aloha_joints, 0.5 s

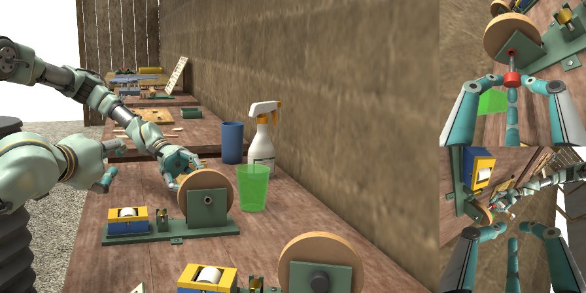R joints 42 26 -55 118 -109 49 129, 397 116 202, 0 98 -21, -19 21 96, 27, tips 0 -21 146, 19 11 147, -19 11 146. L joints -8 77 -23 105 3 13 114, 482 386 77, 79 -50 -34, -61 -65 -46, 21, tips 0 22 146, 19 -12 146, -8 -6 142. Torso joints 429. Base. Camera 826 -623 420, -27 94 -23, 96 28 0
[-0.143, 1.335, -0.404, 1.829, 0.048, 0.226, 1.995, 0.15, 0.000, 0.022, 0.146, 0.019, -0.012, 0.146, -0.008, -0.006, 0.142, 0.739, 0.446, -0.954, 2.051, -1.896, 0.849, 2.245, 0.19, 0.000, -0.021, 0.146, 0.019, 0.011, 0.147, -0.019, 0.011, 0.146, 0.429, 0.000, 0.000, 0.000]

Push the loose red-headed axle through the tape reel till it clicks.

[-0.039, 1.326, -0.500, 1.775, -0.025, 0.326, 1.988, 0.04, 0.000, -0.002, 0.133, -0.005, 0.013, 0.126, 0.009, 0.005, 0.128, 0.739, 0.446, -0.953, 2.051, -1.896, 0.849, 2.245, 0.19, 0.000, -0.022, 0.146, 0.019, 0.011, 0.147, -0.019, 0.011, 0.146, 0.429, 0.000, 0.000, 0.000]
